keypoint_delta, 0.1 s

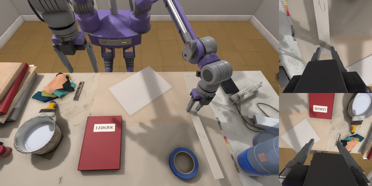R -200 370 355, 0 100 0, -100 0 -3, 80. L 258 572 300, 1 100 -4, -99 0 -12, 35. Camera 629, 1 83 56, 100 -1 0

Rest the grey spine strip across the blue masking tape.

R500500500 L462501473513500493491500503
